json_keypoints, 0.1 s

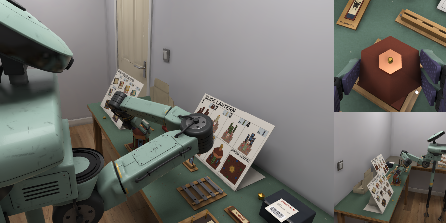R 540 434 929, 50 35 -79, 58 -81 0, 75. Base. Camera 224 -448 1438, 42 82 -39, 90 -43 6
{"arm": {"points": [479.7, 391.7, 1024.1, 512.1, 472.9, 929.1, 567.5, 395.3, 929.5]}, "base": [0.0, 0.0, 0.000]}

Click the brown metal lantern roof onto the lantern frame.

{"arm": {"points": [479.8, 391.7, 1019.2, 515.7, 468.2, 924.3, 564.2, 400.2, 924.7]}, "base": [0.0, 0.1, 0.000]}
